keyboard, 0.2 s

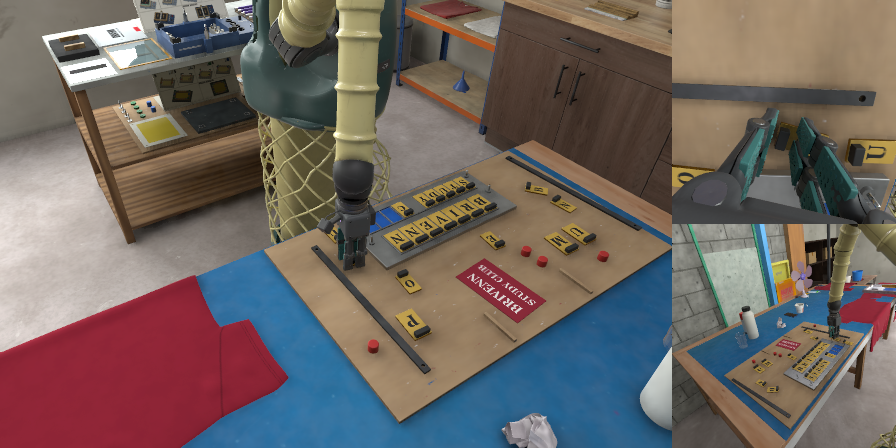R 33 811 866, 0 100 0, -32 0 95, 25. Base. Camera 845, 0 64 77, 100 0 0

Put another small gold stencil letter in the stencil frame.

> f1
